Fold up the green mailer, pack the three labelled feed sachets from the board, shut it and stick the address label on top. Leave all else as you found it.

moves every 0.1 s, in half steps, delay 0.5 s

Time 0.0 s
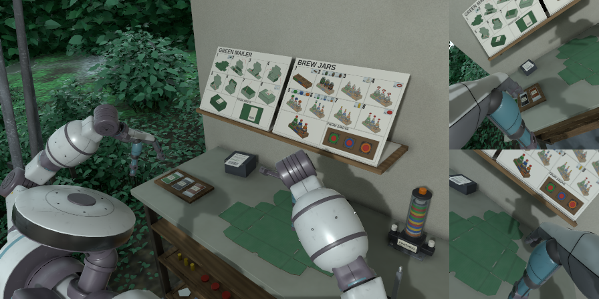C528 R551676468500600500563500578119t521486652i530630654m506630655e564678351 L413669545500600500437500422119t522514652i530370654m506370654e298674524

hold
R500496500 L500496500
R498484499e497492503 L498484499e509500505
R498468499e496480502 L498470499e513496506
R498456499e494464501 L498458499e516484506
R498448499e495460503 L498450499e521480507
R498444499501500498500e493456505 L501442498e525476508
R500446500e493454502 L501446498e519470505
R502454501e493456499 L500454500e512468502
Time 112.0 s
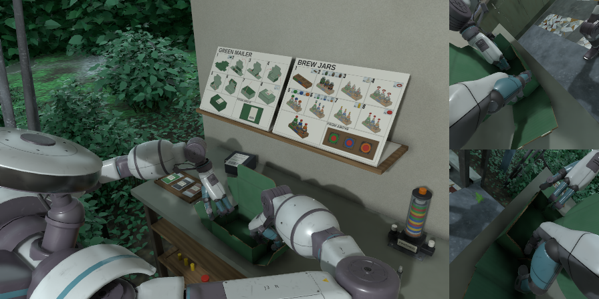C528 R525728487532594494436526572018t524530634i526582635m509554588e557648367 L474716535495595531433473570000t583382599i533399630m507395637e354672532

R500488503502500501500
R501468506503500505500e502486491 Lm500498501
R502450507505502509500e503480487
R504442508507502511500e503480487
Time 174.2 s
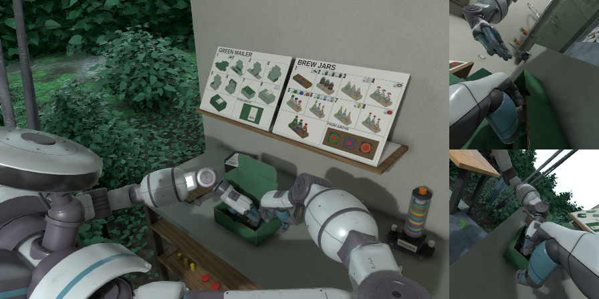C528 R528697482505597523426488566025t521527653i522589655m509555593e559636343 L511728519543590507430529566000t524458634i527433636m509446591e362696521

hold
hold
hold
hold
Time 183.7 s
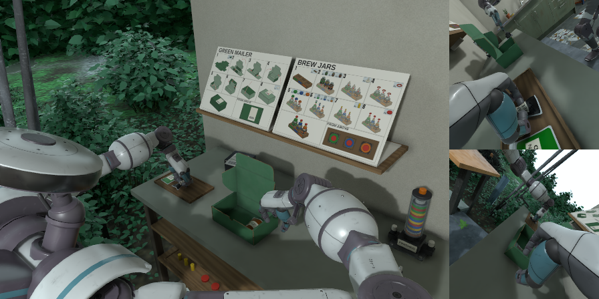C528 R529697482505597524426488566025t521527653i522589655m509555593e559636344 L434731600507599508427500568000t524457632i528429634m509444579e347672531

L498462496
L497434495t500497500i500502500e484472507
L494424495t500499500i499500501m500500501e482464509
L495446496m500501503e489474507
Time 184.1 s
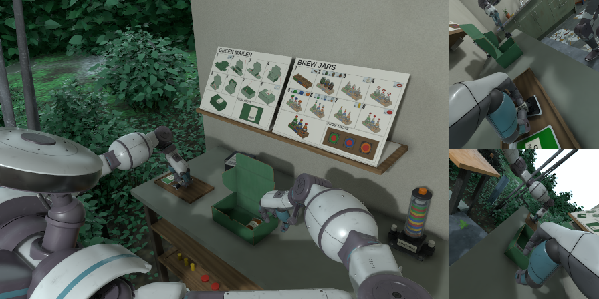C528 R529697482505597524426488566025t521527653i522589655m509555593e559636344 L434731600507599508427500568000t524456632i528431633m509444579e347672531

Lt500498499i500501500m500501504e499494502
Lm500501504
Lm500500504
Li500501500m500500503
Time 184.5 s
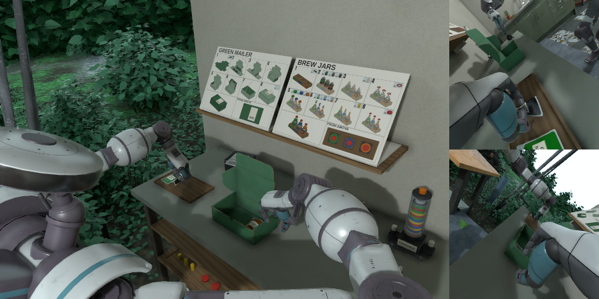C528 R529697482505597523426488566025t521527653i522589655m509555593e559636343 L434721599507599508427499568000t524455633i528432634m509444579e345669532

Lt500498499m500500503
L498498499m500500503
Lm500500503
hold
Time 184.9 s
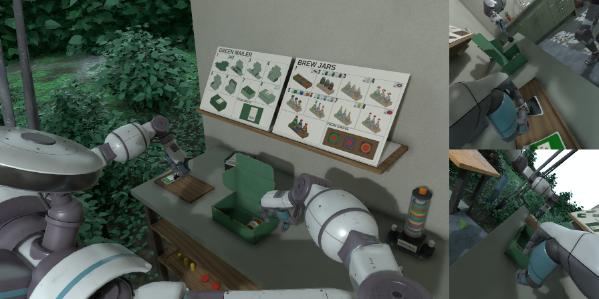C528 R529697482505597523426488566025t521527653i522589655m509555593e559636343 L434717599507599508427500568000t524456633i527431635m509446583e343666532

Lm500500502
hold
Li500501500m500500502
Lt500499500
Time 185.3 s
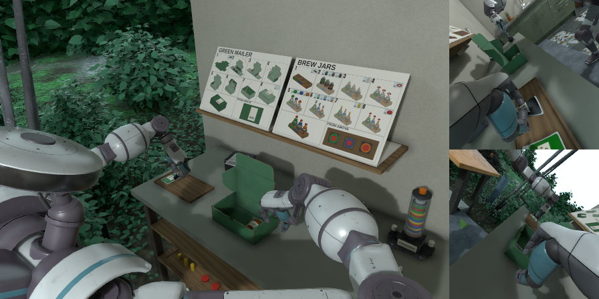C528 R529697482505597524426488566025t521527653i522589655m509555593e559636344 L433717599507599508427500568000t524456634i527431635m509446587e343666532

hold
Lt500498499
hold
hold
hold
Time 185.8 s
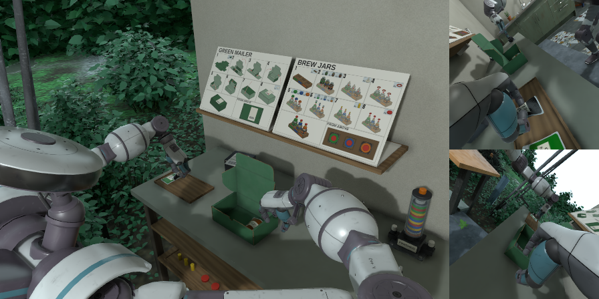C528 R529697482505597524426488566025t521527653i522589655m509555593e559636344 L433717599507599508427500568000t524456634i527431636m509446590e343666532

hold
hold
hold
hold
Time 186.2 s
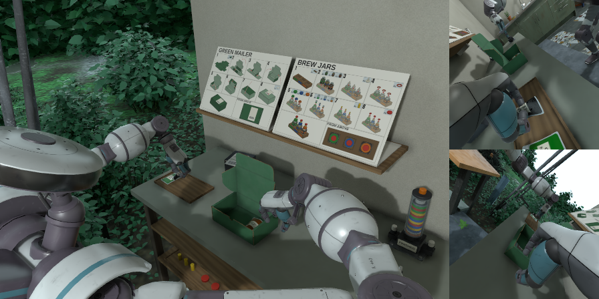C528 R529697482505597523426488566025t521527653i522589655m509555593e559636344 L433717599507599508427500568000t524457634i527430636m509446591e343666532

hold
hold
hold
hold
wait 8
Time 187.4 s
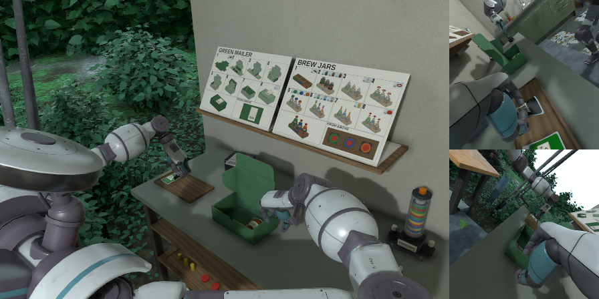C528 R529697482505597523426488566025t521527653i522589655m509555593e559636344 L433717599507599508427500568000t524456634i527430636m509446591e343666532

hold
hold
hold
hold
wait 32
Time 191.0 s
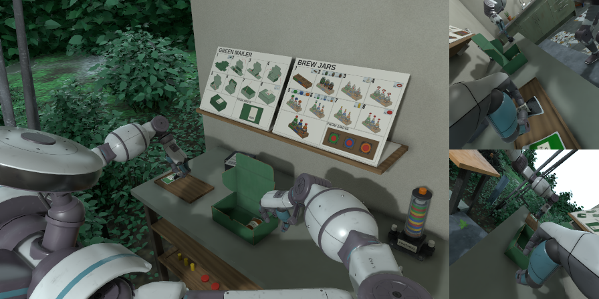C528 R529697482505597523426488566025t521527653i522589655m509555593e559636344 L433717599507599508427500568000t524456634i527430636m509446591e343666532

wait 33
L524490465501502498500
L546480429504502495500
L558474408507502495500
L557474409504502495500e474508494
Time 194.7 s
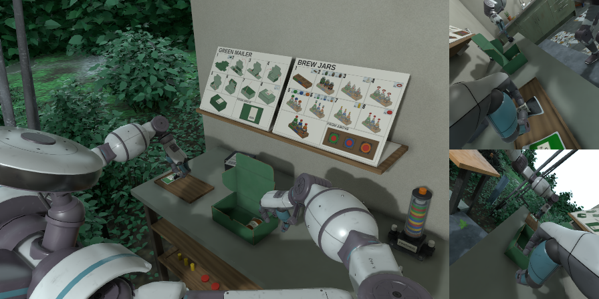C528 R529697482505597523426488566025t521527653i522589655m509555593e559636344 L433717599507599508427500568000t524456634i527430636m509446591e343666532

L558476411504502495500e483504496
L557480412502502494500e488504498
L558478411504502493500e494506498
L558478411502502494500e501506498
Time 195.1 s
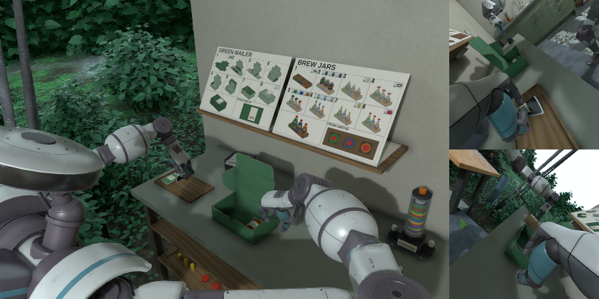C528 R529697482505597523426488566025t521527653i522589655m509555593e559636344 L440715590509599510428499569000t524456634i527430636m509446591e340668531

L558476411502504494500
L558478411504502495500
L558486411503502497500
L560492412e527508502
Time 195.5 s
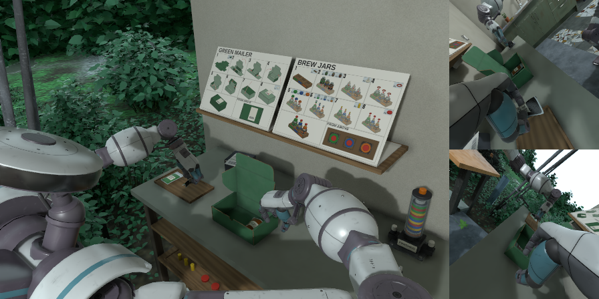C528 R529697482505597523426488566025t521527653i522589655m509555593e559636343 L452710572512598513428499570000t524456634i527430636m509446591e336669530

L566498417e541508503
L575498425e554508503
L581506437503500503500e573506503
L583512449509500508500e586500503
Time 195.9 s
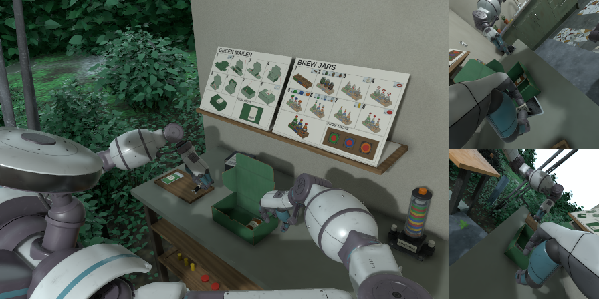C528 R529697482505597523426488566025t521527653i522589655m509555593e559636344 L464705554515597517429499571000t524456634i527430636m509446591e337670530

L585522464517500517500e601490503
L579534477523500522500
L556550489522500518500
L527566496515500513500
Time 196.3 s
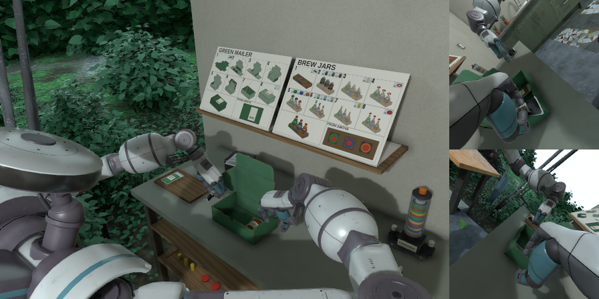C528 R528697482505597523426488566025t521527653i522589655m509555593e559636344 L478705537515597517430499571000t524456634i527430636m509446591e346672531

L505578504512500510500
L501576506509500508500
L500562503506500505500
L502542501
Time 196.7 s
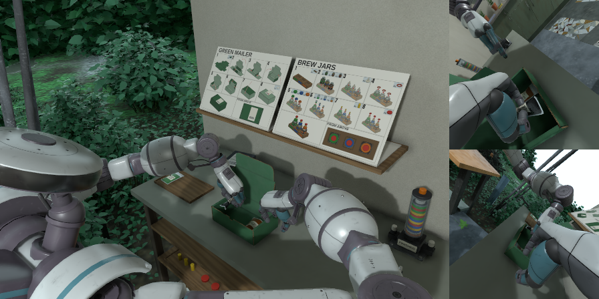C528 R529697482505597523426488566025t521527653i522589655m509555593e559636344 L495710531503596529431481570000t524456634i527430636m509446591e366670532

L500520500
L500508500
hold
hold
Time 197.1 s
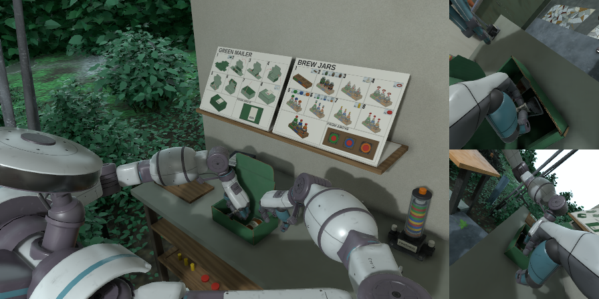C528 R528697482505597523426488566025t521527653i522589655m509555593e559636344 L496727532496593536433471568000t524456634i527430636m509446591e374675529

hold
hold
L500498500t500499500i500501500
L500496500t499507505i498492505m500500501e497490503
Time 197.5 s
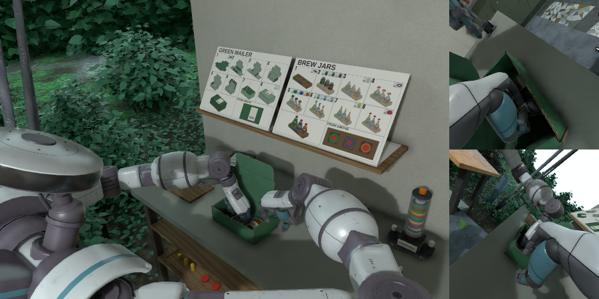C528 R529697482505597524426488566025t521527653i522589655m509555593e559636343 L496730532496593536433470568000t524456634i527430636m509446591e374676529

L500494500t498518509i497481507m500500502
L500494500t496524510i496475508
L498496499t496519507i496478507
L498500499t498511503i497479506
L500502500t499504501i497480505
Li497479503
L501506498i497480502
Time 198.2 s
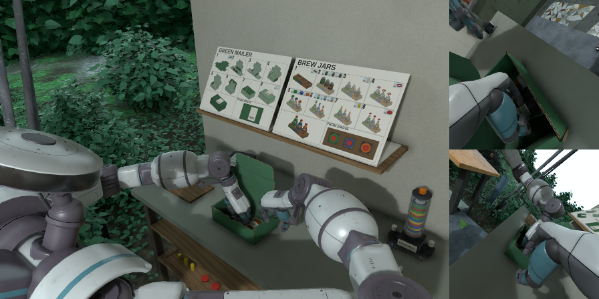C528 R529697482505597524426488566025t521527653i522589655m509555593e559636344 L496729532496593536433470568010t523464639i525422641m509446592e374675529

L501506498t502500500i497481502
L501506498t503500500i498482502
L501506498i498484501
L501504498
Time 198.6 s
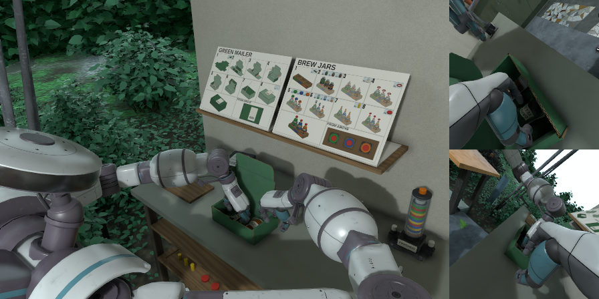C528 R528697482505597524426488566025t521527653i522589655m509555593e559636344 L496726532496593536432471568036t519483646i523408646m509446593e373674530

L501502498
L501498498i499492500
L501494498i500495500
L501490498i500500499
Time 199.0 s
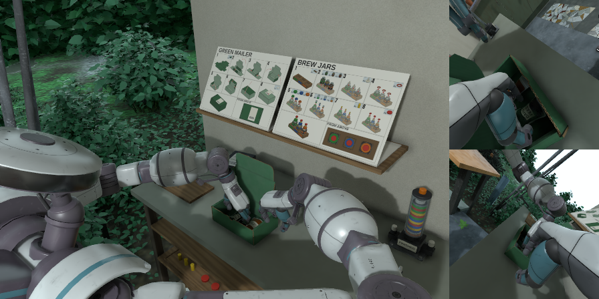C528 R528697482505597524426488566025t521527653i522589655m509555593e559636344 L496725532497593536432471568041t521483646i521399648m509446593e373674530

L498484499i501507499
L498476499i501510499
L498472499498500499500i501509500
L500462497492500494500
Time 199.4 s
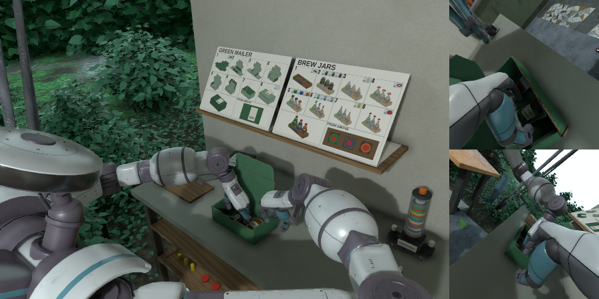C528 R529697482505597524426488566025t521527653i522589655m509555593e559636343 L496724532496593536432471568045t522484646i520390649m509446593e373674530

L500456497486500486500
L497454497480500481500
L490456500480500481500
L472460505480500481500
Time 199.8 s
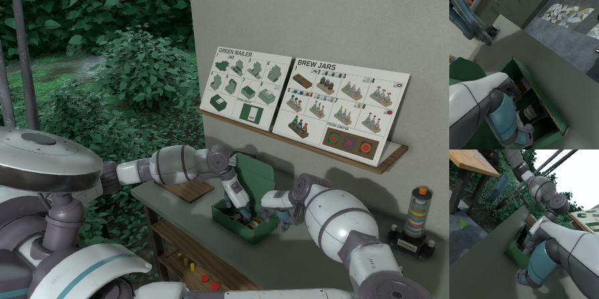C528 R529697482505597524426488566025t521527653i522589655m509555593e559636343 L496721531496593536433470568043t522483646i521395648m509446593e373672530

L456466516481500482500e431506502
L436482540486500489500e425500503
L424492564e426494501
L416500576e428492500
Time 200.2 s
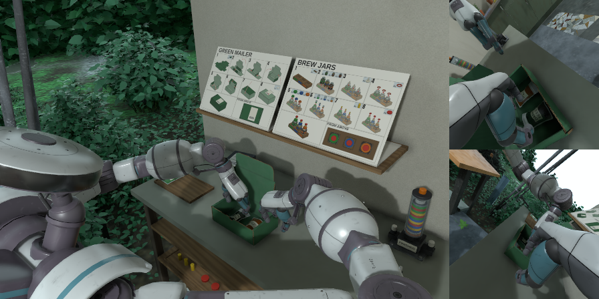C528 R529697482505597524426487566025t521527653i522589655m509555593e559636343 L496713530504596528431482570041t522484646i522400648m509446593e370672531

L417498579e433488499
L417496579e439488499
L418498577e447488498
L424506583499500502500e457486498
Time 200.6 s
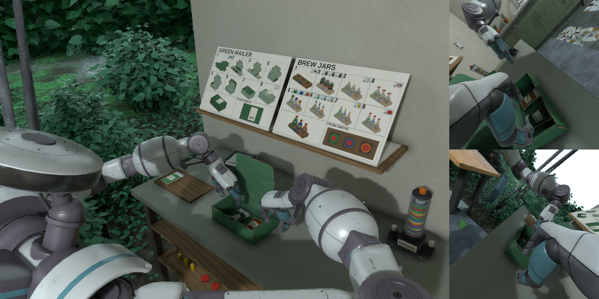C528 R529697482505597524426487566025t521527653i522589655m509555593e559636343 L488706534516597517429499571041t522484646i522400648m509446593e357673531

L430512588497502503500
L433516590496502505500
L435516589498502506500
L433514590498500506500
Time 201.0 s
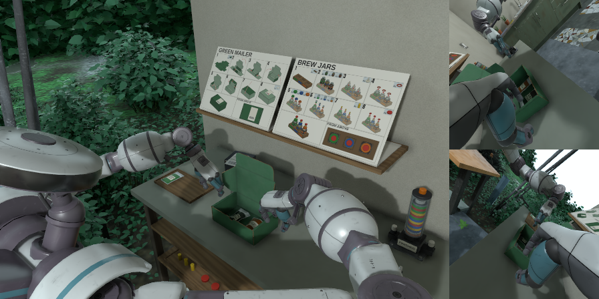C528 R529697482505597524426487566025t521527653i522589655m509555593e559636343 L471705549516597516430500571041t522484646i522400648m509446593e343671531

L433514590498500506500e503486505
L433514590498500506500e511484506
L433514590498502506500e518484507
L433514590498502506500e525484508
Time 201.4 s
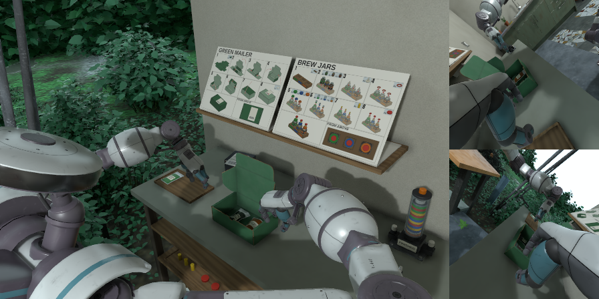C528 R529697482505597524426488566025t521527653i522589655m509555593e559636343 L456707567515598514430501572041t522484646i522400648m509446593e336669530

L435516589498502506500e534482510
L436514590498500506500e546480510
L437516588498500506500e559474510
L450534573
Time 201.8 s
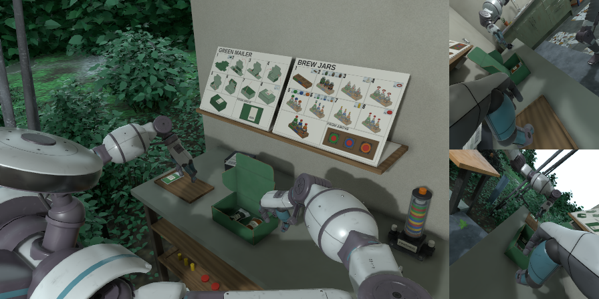C528 R529697482505597524426488566025t521527653i522589655m509555593e559636343 L441710585512599511431500572041t522484646i522400648m509446593e336667531

L467550556
L484540528502500504500
L495514512
L502500501
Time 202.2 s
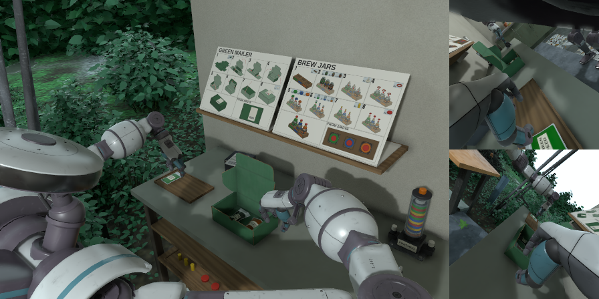C528 R529697482505597524426488566025t521527653i522589655m509555593e559636344 L427713603510599508432501573041t522484646i522400648m509446593e343664533

hold
hold
hold
L502502501
